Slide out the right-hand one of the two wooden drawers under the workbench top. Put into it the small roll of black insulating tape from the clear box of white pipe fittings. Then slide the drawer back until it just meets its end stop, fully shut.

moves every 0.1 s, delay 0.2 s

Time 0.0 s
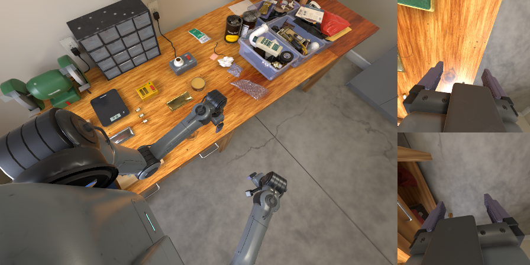C569 R576716263500600500559500419094e528646187 L520694338500600500559500419094e454648277 E555569

hold
R500491501502500499500 L500500500502503500500
R501477501505500496500 L500500501504507499500
R501468501508500495500 L500500502507510498500
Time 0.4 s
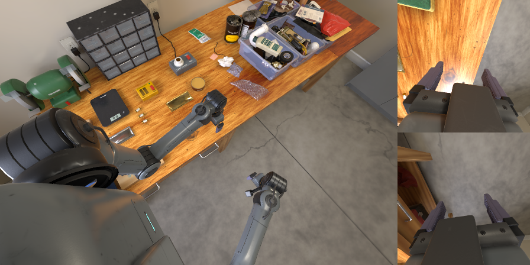C569 R576716263500600501559500419094e528646187 L520694338500600500558500419094e454648277 E555569

R501464502509500495500 L501500502509513497500
R502467502508500495500 L501500502509513497500
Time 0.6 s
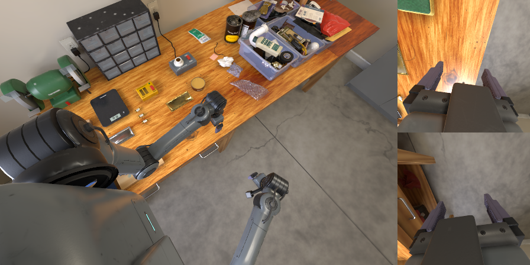C569 R577710263504600506559502419094e527647185 L520694339501600504553503415094e452648277 E555569

R501475502506500496500 L501499502508512498500
R500486501503500497500 L501500501506510499500
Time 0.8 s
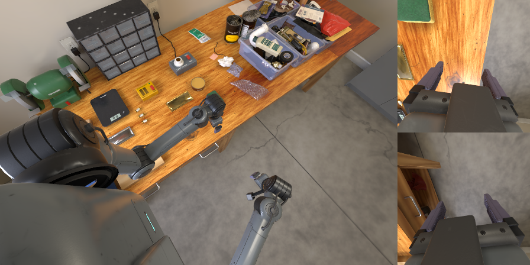C569 R577702264508599513559506419094e524648181 L520694339504599511544509411094e448648277 E555569

R501494501501500499500 L501500501505508499500
R501499500 L501500501503504499500
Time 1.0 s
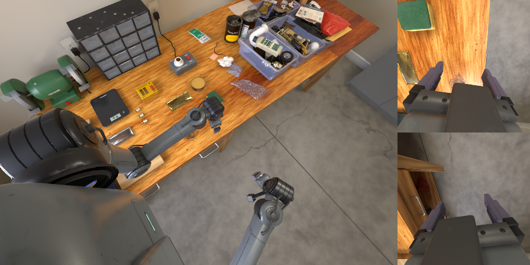C569 R577697264510598516559507420094e523648179 L520694340506598517536513408094e445649277 E555569

hold
L500500500
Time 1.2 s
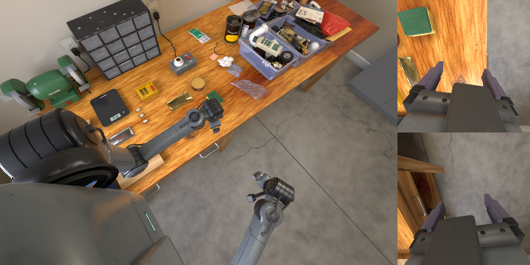C569 R577696264511598517559507420094e523648178 L520694340508598520532516407094e442648278 E555569

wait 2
E491500
E469499
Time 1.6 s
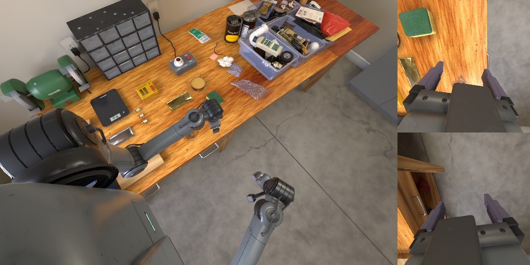C569 R577696264510598517559507420094e523648178 L520694340508598520532516407094e442648278 E555569

E437498
E405497
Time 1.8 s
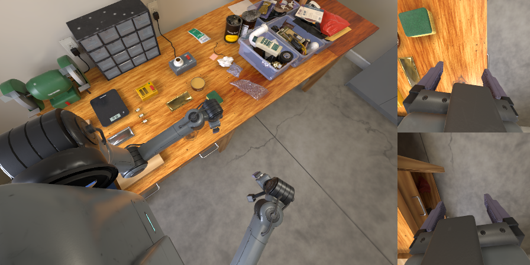C569 R577696265510598517560507420094e523648179 L520694340508598520532516407094e441648277 E555569

E378497
L500500500500501500500 E362496
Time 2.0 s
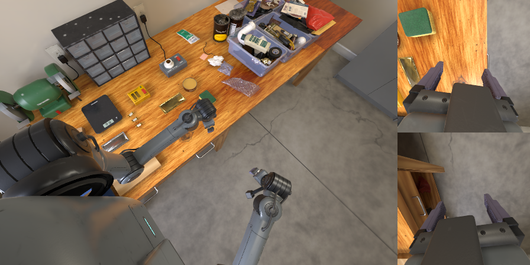C569 R573696272509598518568507427094e529648181 L508694341506598521542516411094e437648270 E549569

E358496
E367496
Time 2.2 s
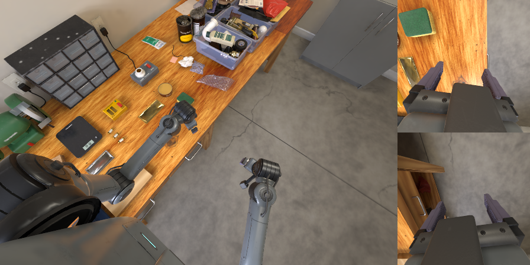C569 R558696292502598520588507453094e545648191 L474694336499598521568516429094e430649247 E530568

E388497
E419498
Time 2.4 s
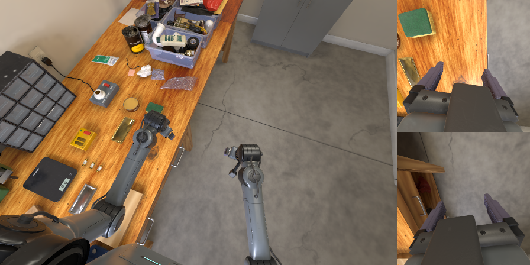C568 R543697303498598520596507475094e555649202 L451694326494598520583516446094e429649229 E516568

hold
hold
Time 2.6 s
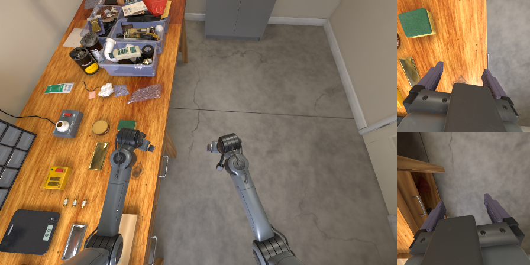C568 R523697311492598518600507502094e562649217 L429694308489598518594516471094e434649208 E501567

hold
hold
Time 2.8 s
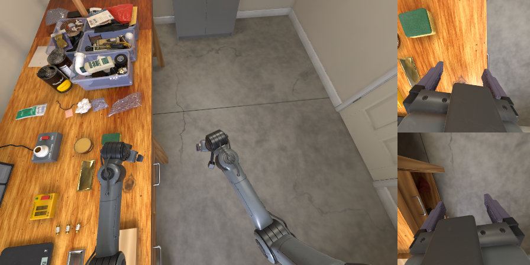C567 R512697312490598517598507516094e564649225 L419694297486598516597516485094e438649198 E492567

hold
hold
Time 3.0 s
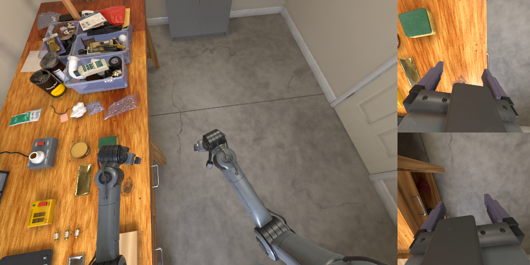C567 R511697313490598517598507517094e564649226 L418694295486598516598516486094e439649197 E492567

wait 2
B501497504
B503493510
B505489517
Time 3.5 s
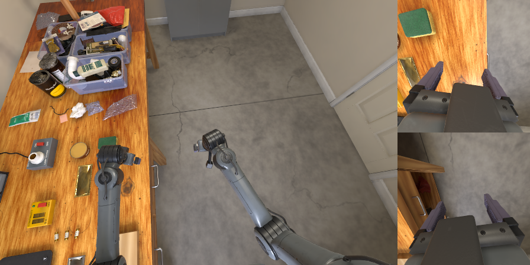C567 R511697313490598517598507517094e564649226 L418694295486598516598516486094e439649197 E492567

B506484523
B508480528
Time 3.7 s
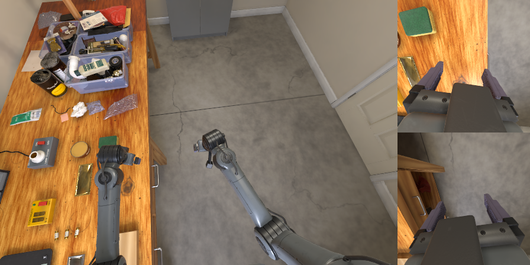C568 R511697312490598517598507517094e564649226 L418694295486598516598516486094e439649197 E492567

L501500500 B510477534
B511473540
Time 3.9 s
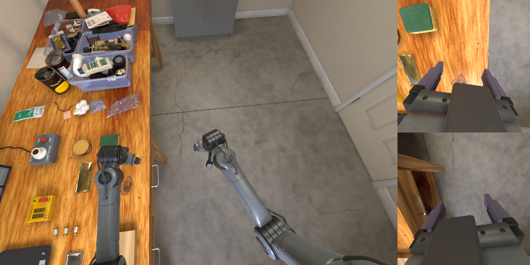C567 R511697313490598517598507517094e565649227 L418694295486598516598516486094e440649197 E492567

B513469546
B515465551
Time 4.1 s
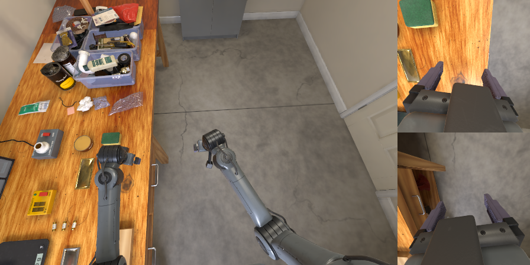C567 R511697313490598517598507517094e565649228 L418694295486598516598516486094e440649197 E492567

B517462555
B518460559
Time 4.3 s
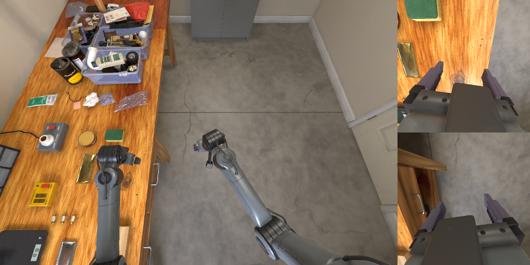C568 R511697312490598517598507517094e564649226 L418694295486598516598516486094e439649197 E492567

B519457564
B521454568
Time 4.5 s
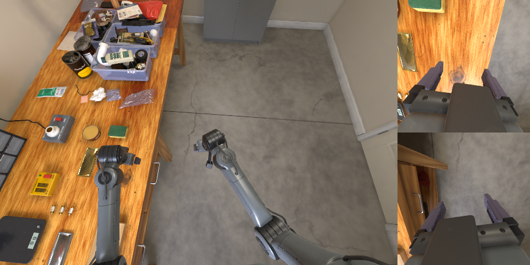C567 R511697313490598517598507517094e565649228 L418694295486598516598516486094e441649197 E492567

B522452572
B523450575
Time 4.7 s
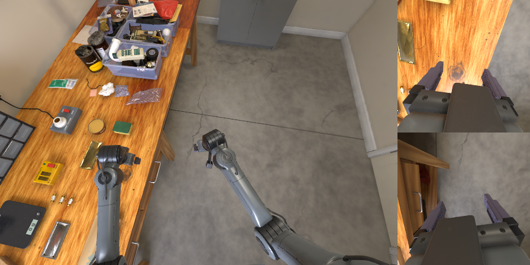C568 R511697312490598517598507517094e565649229 L418694295486598516598516486094e441649197 E492567

B524449577
B525447579
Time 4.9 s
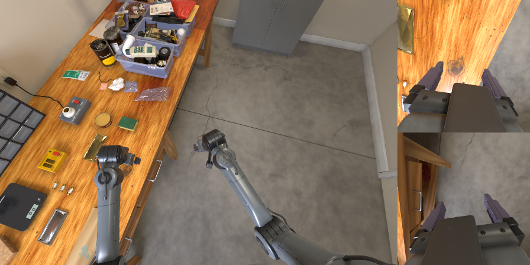C567 R511697312490598517598507517094e564649226 L418694295486598516598516486094e439649197 E492567

B525446581
B526445582
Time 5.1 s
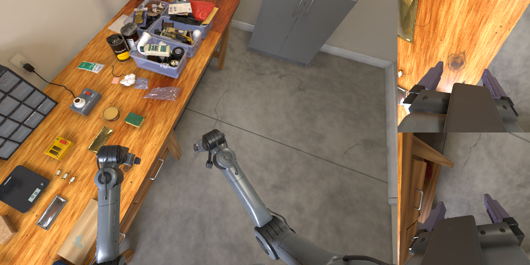C568 R511697312490598517598507517094e564649226 L418694295486598516598516486094e439649197 E492567

B526445583
B526444583
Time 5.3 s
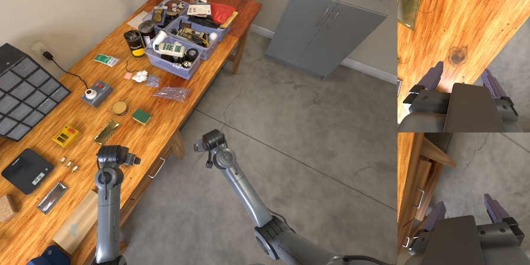C567 R511697313490598517598507517094e564649226 L418694295486598516598516486094e439649197 E492567

B526444583
B526445583
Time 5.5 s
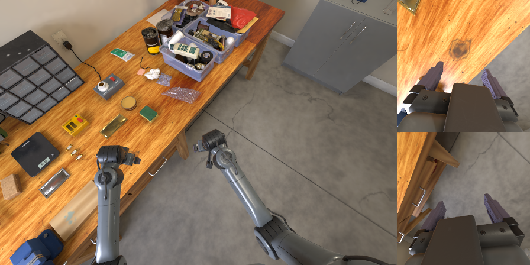C567 R511697313490598517598507517094e566649229 L418694295486598516598516486094e442649197 E492567

B526446582
B525446581
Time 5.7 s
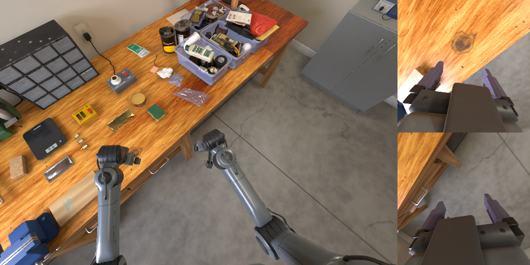C568 R511697312490598517598507517094e564649226 L418694295486598516598516486094e439649197 E492567

B524447578
B524449576
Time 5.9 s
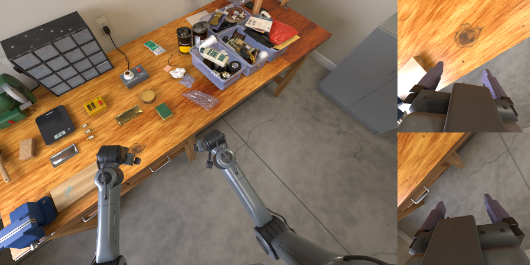C567 R511697312490598517598507517094e564649226 L418694295486598516598516486094e439649197 E492567

B523452573
B521454570
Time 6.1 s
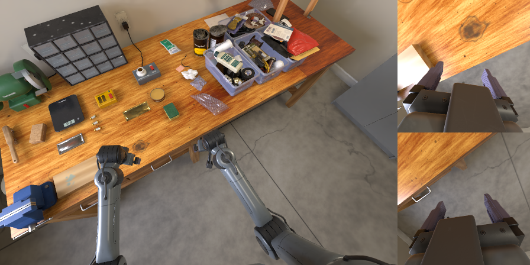C568 R511697312490598517598507517094e564649226 L418694295486598516598516486094e439649197 E492567

B520456566
B519458562
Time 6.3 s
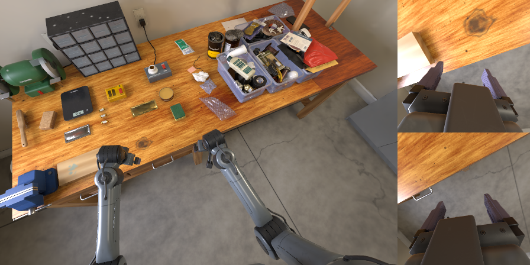C567 R511697313490598517598507517094e565649229 L418694296486598516598516486094e441649197 E492567

B517461557
B515464553
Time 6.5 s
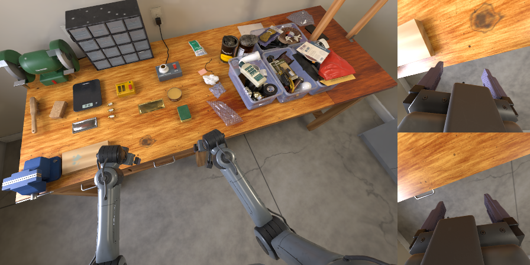C568 R511697312490598517598507517094e564649226 L418694295486598516598516486094e439649197 E492567

B514467548
B512471543
